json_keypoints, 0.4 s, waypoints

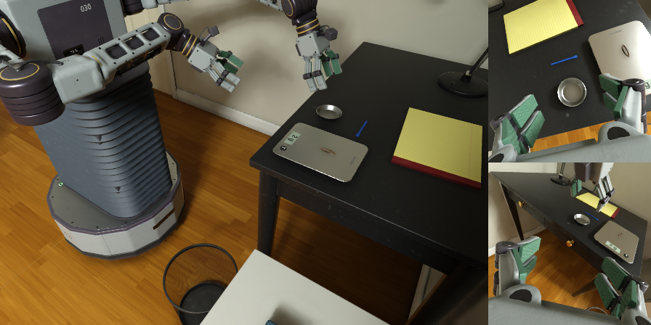R 560 184 866, 72 42 -56, 50 -86 0, 101. L 803 298 872, 50 -1 -86, -1 -100 0, 102. Camera 1074 -563 1335, -40 62 -67, 84 55 1
{"right": {"points": [473.8, 133.8, 932.8, 529.3, 236.4, 866.1, 590.2, 132.0, 865.7]}, "left": {"points": [742.4, 298.3, 975.4, 802.4, 236.7, 871.9, 803.4, 358.7, 871.7]}}

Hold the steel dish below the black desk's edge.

{"right": {"points": [474.7, 134.1, 900.2, 530.2, 236.7, 833.5, 591.1, 132.2, 833.1]}, "left": {"points": [742.3, 298.5, 942.9, 802.4, 236.8, 839.5, 803.4, 358.8, 839.2]}}
